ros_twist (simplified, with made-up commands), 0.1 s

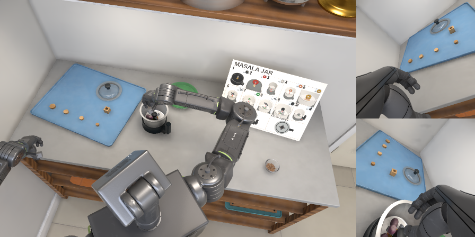R 523 -226 149, 0 0 -100, 98 22 0, 18, tips 12 23 104, 21 54 105, 5 53 105, -8 36 47, -18 35 43. L 544 254 140, 0 0 -100, -94 33 1, 44, tips 13 -11 105, 20 -68 105, 5 -68 105, -8 -34 55, -18 -33 50. Base. Camera -97 34 1082, 46 -31 -83, -49 -87 5

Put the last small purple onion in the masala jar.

right_twist: {linear: {x: 0.149, y: -0.207, z: 0.110}, angular: {x: 0.19, y: -0.07, z: -1.44}}
right_gripper: {position: 0.028}
right_thumb: {thumb_x: 0.000, thumb_y: 0.000, thumb_z: 0.000}
right_index: {index_x: 0.000, index_y: 0.000, index_z: 0.000}
right_middle: {middle_x: 0.000, middle_y: 0.000, middle_z: 0.000}
right_ring: {ring_x: 0.000, ring_y: 0.000, ring_z: 0.000}
right_little: {little_x: -0.010, little_y: 0.000, little_z: 0.031}
left_twist: {linear: {x: 0.000, y: 0.000, z: 0.000}, angular: {x: 0.00, y: 0.00, z: 0.00}}
left_gripper: {position: 0.045}
left_thumb: {thumb_x: 0.000, thumb_y: 0.000, thumb_z: 0.000}
left_index: {index_x: 0.000, index_y: 0.000, index_z: 0.000}
left_middle: {middle_x: 0.000, middle_y: 0.000, middle_z: 0.000}
left_ring: {ring_x: 0.000, ring_y: 0.000, ring_z: 0.000}
left_little: {little_x: 0.000, little_y: 0.000, little_z: 0.000}
cmd_vel: {linear: {x: 0.000, y: 0.000}, angular: {z: 0.00}}
